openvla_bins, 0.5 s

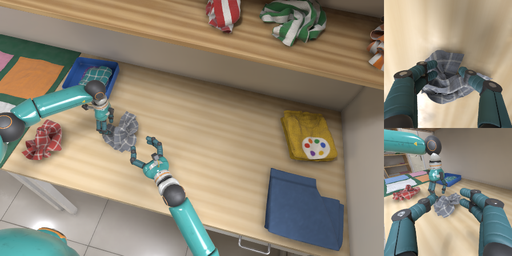R -184 64 982, -54 -65 54, 84 -43 33, 46, tips 0 -32 145, 12 31 147, -12 31 147. L -366 -11 1175, -6 55 83, 21 -81 55, 41, tips 0 29 146, 12 -28 147, -12 -28 147. Base. Camera 1842, 6 -53 -84

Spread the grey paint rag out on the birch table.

128 128 128 128 128 128 93 128 128 128 128 128 128 128 128 128 128 133 133 128 128 128 79 128 127 128 128 128 128 128 128 128 128 128 128
